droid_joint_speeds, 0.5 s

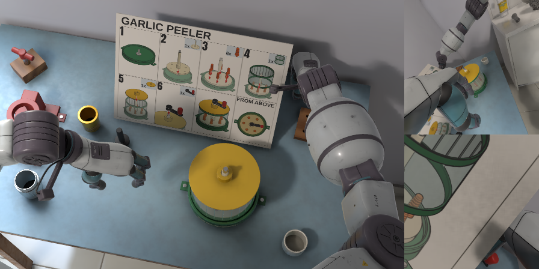R joints 63 45 -67 66 51 -38 27, 842 -391 23, 3 0 -100, 100 4 3, 19, tips 21 36 153, 30 74 154, 6 77 154. L joints 57 44 -66 131 56 -65 6, 440 -12 203, 0 -1 -100, -32 95 -1, 54, tips 22 -21 153, 30 -95 155, 5 -95 154. Torso joints 544. Camera 33 -260 1387, 42 7 -91, 16 -99 0

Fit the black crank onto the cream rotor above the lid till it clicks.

[0.07, 0.26, 0.06, 0.40, 0.18, -0.17, -0.15, 0.99, 0.001, 0.015, -0.006, 0.000, -0.012, -0.004, 0.000, -0.009, -0.002, 0.00, 0.00, 0.00, 0.00, 0.00, 0.00, 0.00, 0.55, 0.000, 0.000, 0.000, 0.000, 0.000, 0.000, 0.000, 0.000, 0.000, 0.000]
